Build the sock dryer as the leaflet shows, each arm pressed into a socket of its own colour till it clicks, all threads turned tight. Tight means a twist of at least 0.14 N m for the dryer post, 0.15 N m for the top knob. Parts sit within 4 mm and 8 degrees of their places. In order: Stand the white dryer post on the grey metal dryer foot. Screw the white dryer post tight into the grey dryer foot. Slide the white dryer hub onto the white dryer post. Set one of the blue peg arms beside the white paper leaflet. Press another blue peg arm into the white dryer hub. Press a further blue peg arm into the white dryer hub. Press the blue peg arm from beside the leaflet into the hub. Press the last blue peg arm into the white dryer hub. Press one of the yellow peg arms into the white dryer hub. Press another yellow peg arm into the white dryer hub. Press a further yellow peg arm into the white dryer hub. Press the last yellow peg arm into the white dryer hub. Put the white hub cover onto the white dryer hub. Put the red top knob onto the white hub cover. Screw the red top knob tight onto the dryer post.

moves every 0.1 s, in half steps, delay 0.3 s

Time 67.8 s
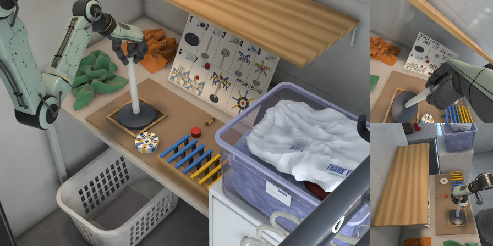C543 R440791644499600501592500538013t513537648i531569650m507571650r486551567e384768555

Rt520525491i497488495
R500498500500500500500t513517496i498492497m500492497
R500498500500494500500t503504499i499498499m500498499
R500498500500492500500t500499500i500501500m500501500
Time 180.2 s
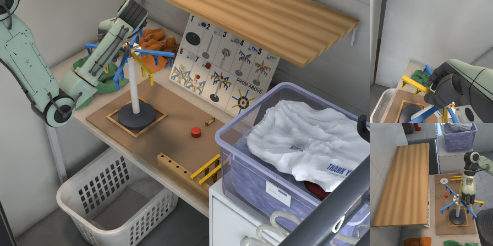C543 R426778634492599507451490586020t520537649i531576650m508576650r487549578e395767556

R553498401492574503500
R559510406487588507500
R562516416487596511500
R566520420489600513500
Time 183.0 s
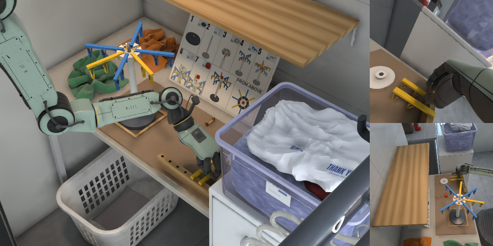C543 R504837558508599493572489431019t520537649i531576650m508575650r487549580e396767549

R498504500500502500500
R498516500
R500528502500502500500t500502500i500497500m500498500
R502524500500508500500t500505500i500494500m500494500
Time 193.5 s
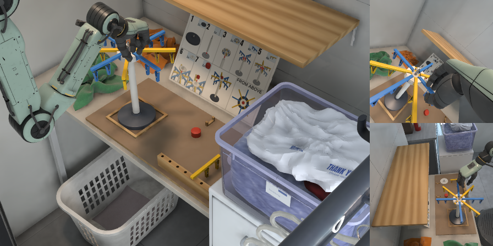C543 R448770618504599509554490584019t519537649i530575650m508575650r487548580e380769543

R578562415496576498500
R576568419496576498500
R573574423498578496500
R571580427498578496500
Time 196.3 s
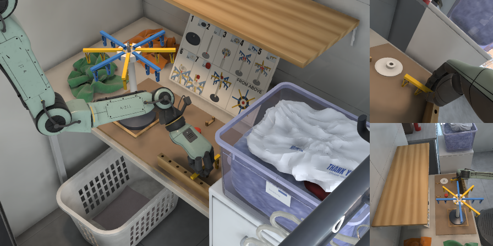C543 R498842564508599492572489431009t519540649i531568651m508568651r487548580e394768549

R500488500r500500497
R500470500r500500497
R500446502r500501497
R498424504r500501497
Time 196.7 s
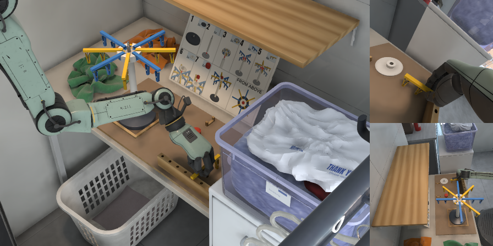C543 R497843564508599493572489431006t519543648i532567650m509568649r487548575e393768549

R491400513500496500500
R486384523500490500500r500501497
R480378535500484500500
R471380546500480498500
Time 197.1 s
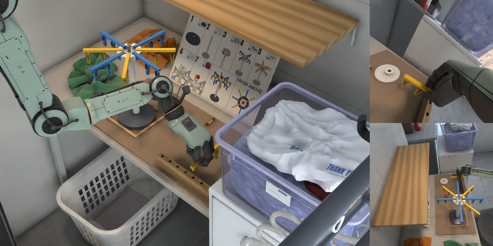C543 R497829565508599493572489431006t519543648i532567650m509568649r487549571e391768548

R464388558500478498500r500501498
R459394567502476500500
R457402577502476500500
R452410585500476498500
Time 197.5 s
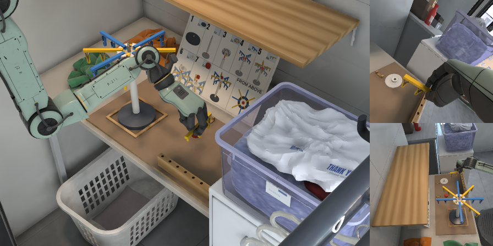C543 R492802574511599494580488441006t519543648i532567650m509568649r486550569e388768547

R447418593500476498500
R443426596500476500500
R439434602500476500500
R439442606500476500500
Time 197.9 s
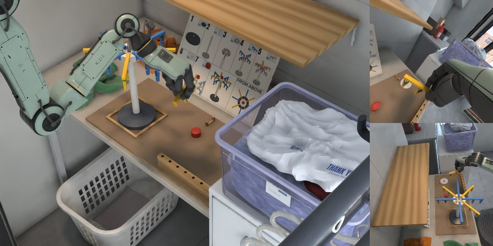C543 R481781591514599497589486456006t519543648i532567650m509568649r486551567e388768550

R438450610502476500500
R436458612500476500500
R434468614500476500500
R432478614500476502500t505530488r500501500
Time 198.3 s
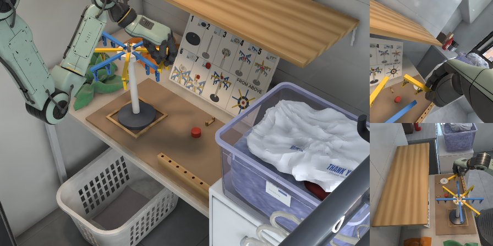C543 R468767613516599499595485473006t519543648i532567650m509568649r486551567e391767559

R432492616500480504500
R434508614498484506500
R443528602498490506500
R454544583500494506500
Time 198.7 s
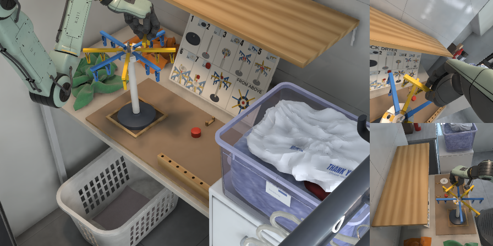C543 R454761638516599501598485490006t519543648i532567650m509568649r486551567e391764572

R468552554500498506500
R484550527
R495540510502500502500
R498528502
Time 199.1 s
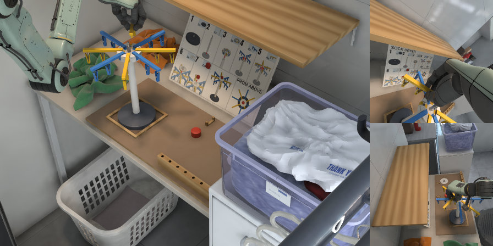C543 R442768658512599499599488496006t519543648i532567650m509568649r486552567e388760583

R500518500
R500512500
R500506500
hold
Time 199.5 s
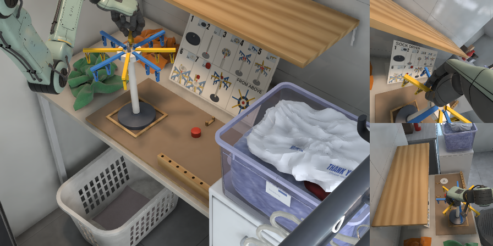C543 R440776660511599499599489496006t519543648i532567650m509568649r486552567e387760582

R500500500t506530487
hold
hold
R502498500502504502500
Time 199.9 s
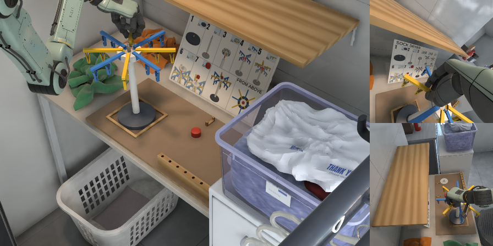C543 R440777660510599500599490496006t519543648i532567650m509568649r486552567e387760581

R502500498504508504500
R502504498502506504500
R502506500
R500508500
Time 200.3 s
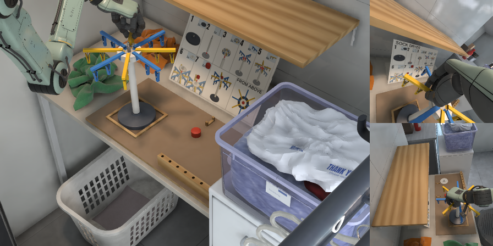C543 R441777660509600500599491494006t520543648i532567650m509568649r486552567e387760582

R500508500
R500506500
hold
hold
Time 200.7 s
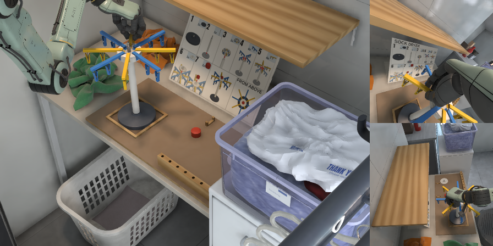C543 R441779660508600500599492492006t520543648i532567650m509568649r486552567e388760582

hold
R498504500
R498508500
R500516498500498498500
R500524498
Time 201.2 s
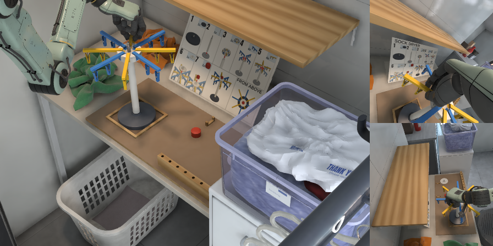C543 R441779660508600501599492492006t520543648i532567650m509568649r486552567e388760582

R500526498502498500500
R500530498i496483493m498487494
R500528498t503529488i496484494
R500524498
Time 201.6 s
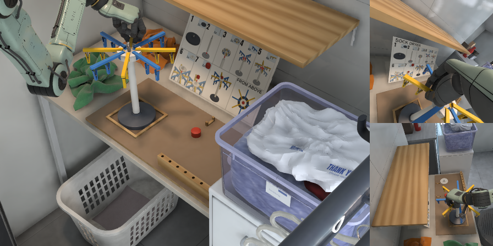C543 R441782660509600501599491493006t520543648i532568650m509568649r486552567e387761580

R500510498
R500496498
R498494498498494500500
R494496498500488500500
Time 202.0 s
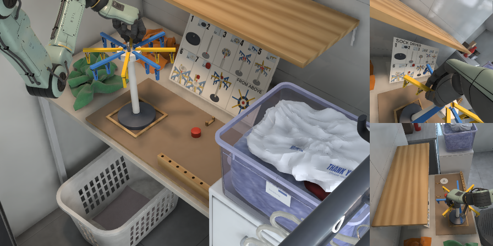C543 R441782660509600502599491494006t520543648i532568650m508568648r486552567e387761579

R494498498500492500500
hold
hold
hold
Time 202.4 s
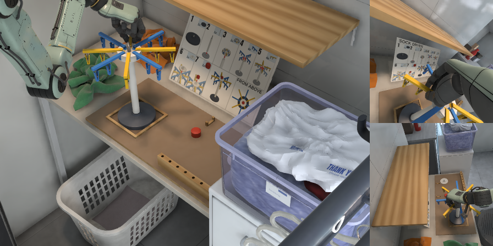C543 R440781660509600502600491499006t520543648i532568650m508568649r486552567e387762578

hold
hold
Rt502515495i498492497m499493497
Rt499500500i500499500m500499500
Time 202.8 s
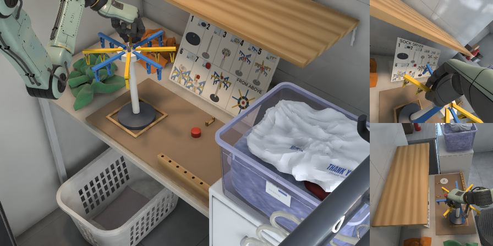C543 R440781660509600502600491499006t519543648i532568650m508568649r486552567e387762578

Rt500499500i500501500m500501500
hold
Rt500500499i500501500m500501500
Ri500501500m500501500
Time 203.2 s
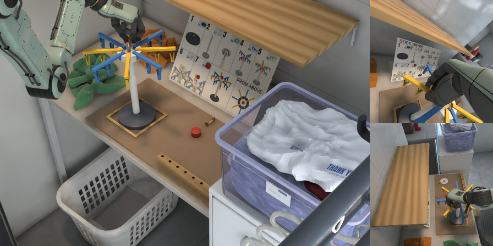C543 R440781660509600502600491499008t519541648i532568651m508569649r486552567e387762578

Rt500496500i500505500m500505500r500500501
Rt500495500i499508499m500506500r500498505
Ri499505499m500504500r500497508
Rt500499501r500497508
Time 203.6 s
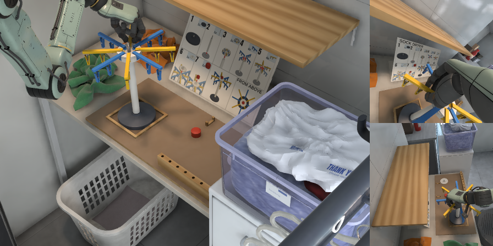C543 R440781660509600502600491499011t519540648i532570651m508571650r486552567e387762578

R500492500t500498500i500503500m500503500r500499506
R500478500t500495500i500506500m500506500r500500504
R513466491t500491500i500509500m500510500r500500503
R536462472t500491500i500508500m500509500
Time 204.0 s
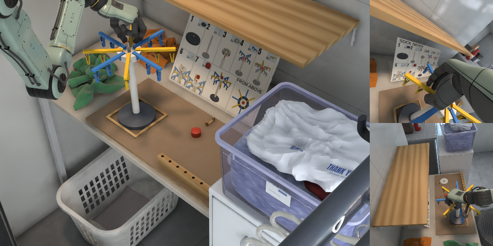C543 R440781660509600501600491499021t519536648i531576650m508575649r487549576e387762578

R564470448
R589484428500500502500t500497500
R602498417
R606508413500502502500
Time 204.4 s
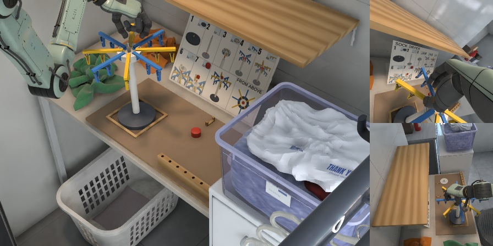C543 R445774656509600502600491499039t519527648i531585650m508585649r487549579e388761579

R604518413
R604524415498502502500
R604530417
R602538417500502500500
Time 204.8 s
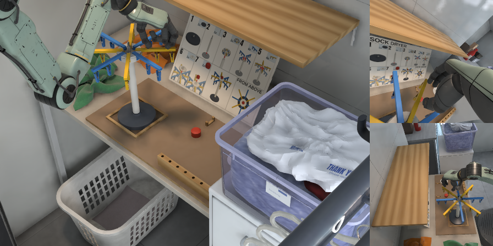C543 R468774637506600502600494499042t519525648i531586650m508587649r487549579e394763571

R600546419500504500500
R598554421
R595562424500502502500
R591570428500502502500
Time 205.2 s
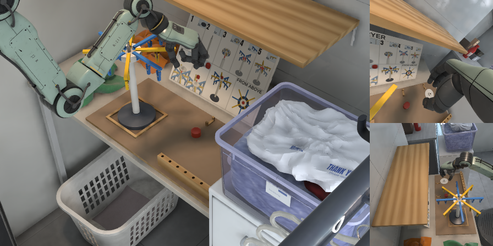C543 R490782619504600501600496498042t519525648i531586650m508587649r487549579e400764563

R587580432498502500500
R581592437498502500500
R570600445500502500500
R557608452500502500500
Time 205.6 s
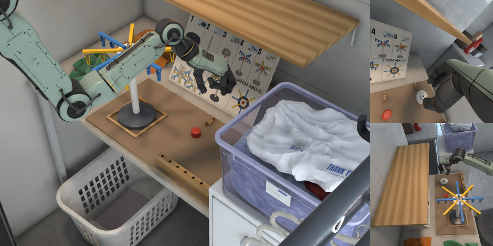C543 R513798600502600500600499496042t519525648i531586650m508587649r487549579e408763558

R545610463500502500500
R532608476
R523602484
R513590491
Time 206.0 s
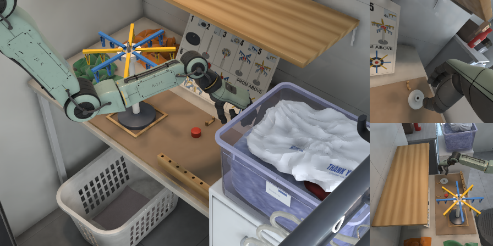C543 R525818590499600500600501495042t519525648i531586650m508587649r487549579e414761556

R504576498
R500556502
R498534502
R500516502
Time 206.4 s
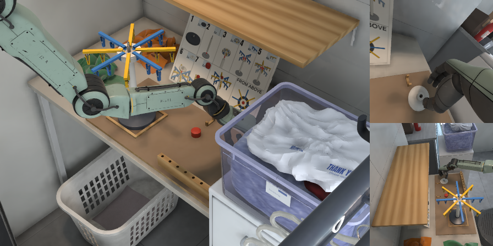C543 R530841586500600500600500494042t519525648i531586650m508587649r487549579e422758557

hold
hold
R498500502
hold
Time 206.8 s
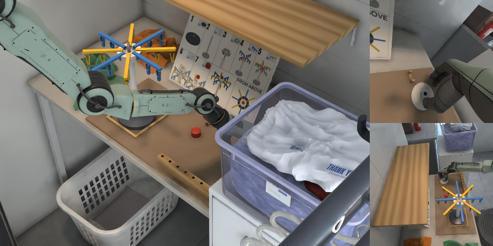C543 R530846586500600500600500494042t519525648i531586650m508587649r487549579e424757557

hold
R500504502
R500518502
R500530500t500502500i500499500m500499500
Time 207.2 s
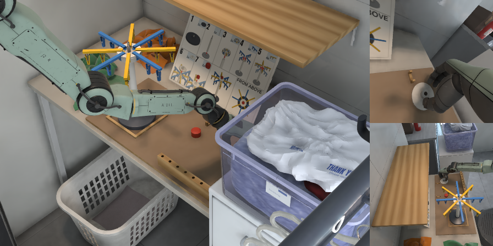C543 R530846586500600500600500494042t519525648i531586650m508587649r487549579e424757557

R500530500t500505500i500496500m500496500
R500524500500502500500
R500512500t500504500i500496500m500496500
Rt500503500i500496500m500496500
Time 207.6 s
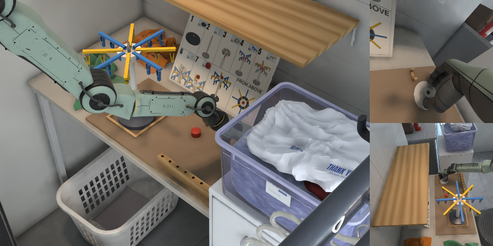C543 R530851587500600500600500494039t519527648i531585650m508586649r487549579e427755558

Rt501503500i500496500m500496500
Rt500504500i500496500m500496500
Ri500496500m500496500
Rt500505500i500496500m500496500
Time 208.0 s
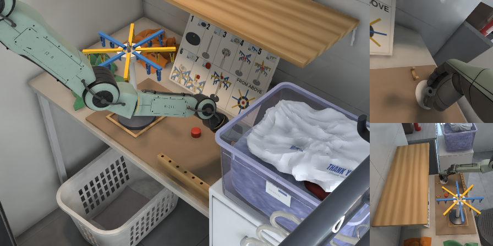C543 R530852587500600500600500494032t519530648i531580650m508581649r487549579e428754559

Rt500505500i500496500m500496500
Ri500496500m500496500
Rt501500500i500496500m500496500
Rt500499500i500496500m500501500
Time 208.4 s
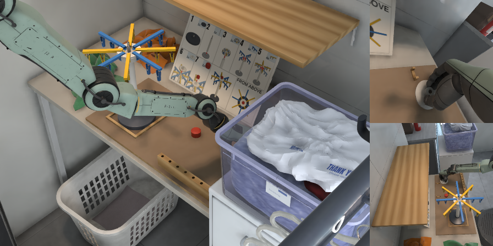C543 R530852587500600500600500494023t519533649i531575650m508576649r487549579e428754559

R498492498i500495500m500501500
R498476500t500502500i499500500m500499500
R498452502500498500500t501509498i499498499m500495499r500500499
R496436502t501513497i499497498m500493498r500500496
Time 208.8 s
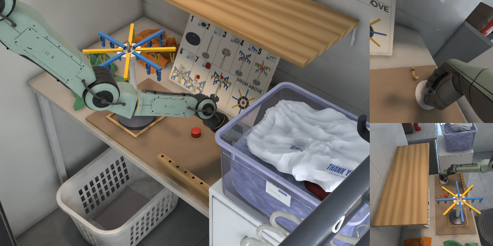C543 R530852587500600500600500494022t519532649i531571650m508575650r487549579e428754559

R492426503500494500500t501513497i499495499m499494498
R485420509500486500500t500499501i501499501m500499501r500500502
R481416513500480502500t499498502i501499501m500498501
R475412516500474502500t499497502i501498501m500498501
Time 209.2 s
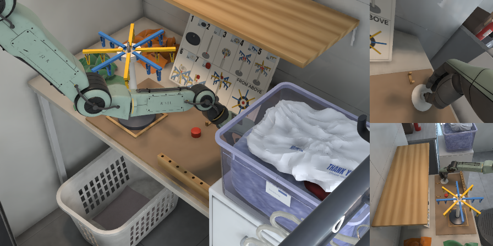C543 R529841587500600500600500495008t520542647i530568649m508570649r487549577e422758557

R466404522500464500500t500502501i500496500m500496500r500500501
R458400529500456502500t500504500i500495500m500496500
R445396536500450502500t500505500m500496500
R433394543500446502500t500505500m500496500
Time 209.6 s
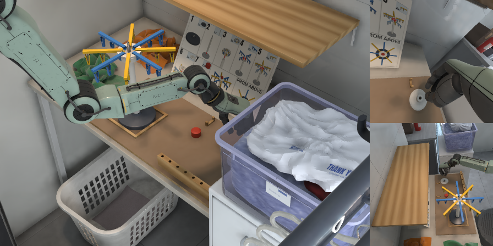C543 R524821590500600500599500512006t519542648i531566650m508567649r487549580e414762554

R422400551500444502500t500504500
R418406554500442502500t500504500
R412414558500442504500t500507498i499496499m500497499r500500499
R408420562500444504500t501513495i498493497m499494497r500500496
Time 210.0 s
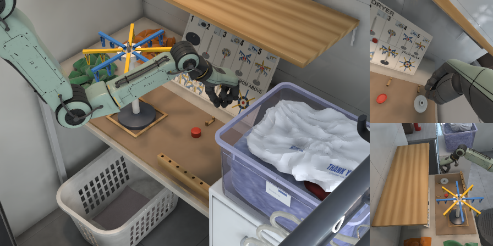C543 R511798598501600499588499548000t520547649i531562650m508562650r487548580e409764552

R403428563502444504500t502518492i497491496m499491495
R399434565502442504500t501510497i499495498m500495498r500500496
R397440567500442504500t501501500i500499500m501500500r500500497
R395444569500444504500t500501500i501500500m500500501r500500497
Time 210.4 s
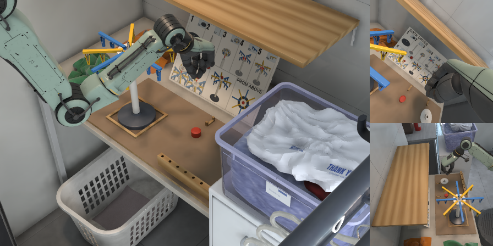C543 R492780611502600499560500580000t519550648i530560649m508561649r487549578e408764554

R393452571500446504500t500501499m499500500r500500497
R393460571500450504500r500501498
R395468569502460502500i499499500m500499499
R401480563502472502500r500501500
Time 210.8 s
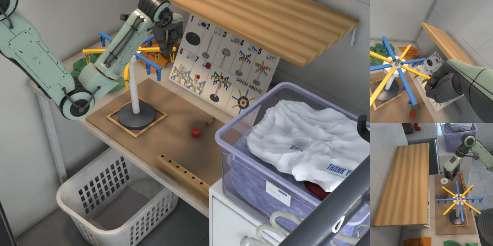C543 R469767626501600499521500598000t520549648i531561650m508561650r487549574e409763559

R418496550500486504500t500503500i499498500
R441508538r500500501
R468520522502498502500i500498499
R487524509
